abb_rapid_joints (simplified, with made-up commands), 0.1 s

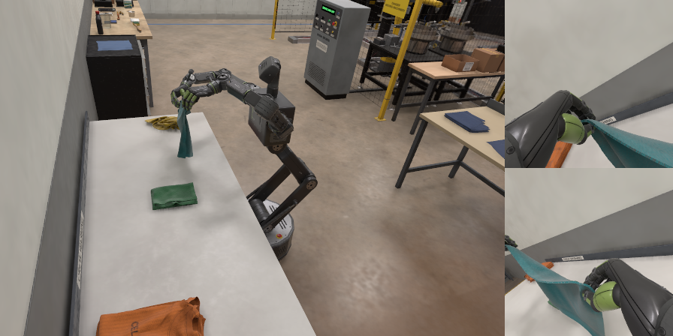R joints 93 74 -85 103 139 -36 18, 499 -204 1127, -6 89 -46, 98 13 12, 0, tips 15 44 122, 22 58 125, 4 58 124, -13 54 122, -28 56 109. L joints 140 34 -105 109 62 -84 90, 530 137 1270, 56 10 -82, -79 -23 -57, 0, tips 15 -42 123, 21 -58 126, 4 -57 125, -12 -52 122, -27 -54 109. Torso joints 386. Base. Camera 802 1637 2001, -32 -75 -58, -94 34 8
T_ROB_R: MoveAbsJ [93.4,74.1,-85.2,102.9,139.3,-36.0,18.2], v10, fine, tool0;
T_ROB_R: g_MoveTo 0.0;
T_ROB_R: Set_thumb [15.4,44.1,122.2];
T_ROB_R: Set_index [21.7,58.4,124.8];
T_ROB_R: Set_middle [3.9,57.5,124.2];
T_ROB_R: Set_ring [-12.5,54.3,121.6];
T_ROB_R: Set_little [-27.8,56.3,109.3];
T_ROB_L: MoveAbsJ [140.1,33.7,-104.9,109.0,61.8,-84.3,89.6], v10, fine, tool0;
T_ROB_L: g_MoveTo 0.1;
T_ROB_L: Set_thumb [15.1,-42.5,122.7];
T_ROB_L: Set_index [21.4,-58.1,125.5];
T_ROB_L: Set_middle [4.2,-57.1,125.1];
T_ROB_L: Set_ring [-12.4,-51.5,121.9];
T_ROB_L: Set_little [-27.2,-54.0,108.7];
Set_torso [385.6];
Set_base [0.0,0.0,0.0];

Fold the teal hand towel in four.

T_ROB_R: MoveAbsJ [97.9,72.2,-85.0,100.6,132.5,-42.4,19.2], v200, fine, tool0;
T_ROB_R: Set_thumb [17.6,59.0,115.6];
T_ROB_R: Set_index [20.7,47.8,120.8];
T_ROB_R: Set_middle [4.1,53.4,122.5];
T_ROB_R: Set_little [-27.7,56.3,109.4];
T_ROB_L: MoveAbsJ [139.1,36.7,-105.0,111.9,60.2,-81.3,88.0], v150, fine, tool0;
T_ROB_L: Set_thumb [17.4,-59.9,115.1];
T_ROB_L: Set_index [20.3,-45.5,120.8];
T_ROB_L: Set_middle [4.5,-50.7,122.2];
T_ROB_L: Set_ring [-12.4,-51.9,122.0];
T_ROB_L: Set_little [-27.2,-53.9,108.7];
Set_base [0.2,-0.2,0.0];
